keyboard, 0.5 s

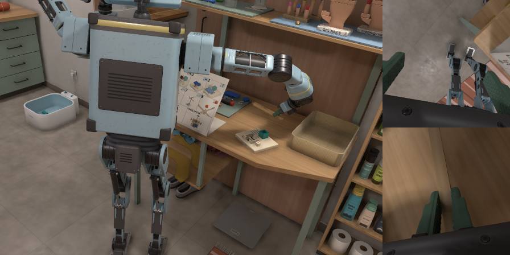R 530 836 1546, -38 80 47, 77 0 63, 15. L -397 542 1709, 0 100 0, 99 0 -10, 110. Base. Camera 900, 4 53 85, 100 -8 0

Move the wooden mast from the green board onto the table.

R> d2 f26 s1 i4 e1 j2 x15
